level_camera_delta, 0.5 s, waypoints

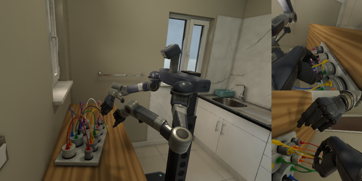R -208 432 945, -66 68 -30, 40 -2 -92, 0, tips 18 39 108, 19 53 109, 7 45 63, -10 43 55, -22 42 51. L -107 483 914, -60 80 4, -6 1 -100, 18, tips 15 -24 124, 15 -70 126, 7 -43 74, -10 -40 66, -21 -39 59. Base. Camera 1504, 2 26 97, 100 -6 0

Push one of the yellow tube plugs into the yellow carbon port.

R499491485506525488500t502515491i503486490m500500500r500500500l500501500 L524464534505484473500t500501500i500499500m500500500r500500500l501500499 B500500500
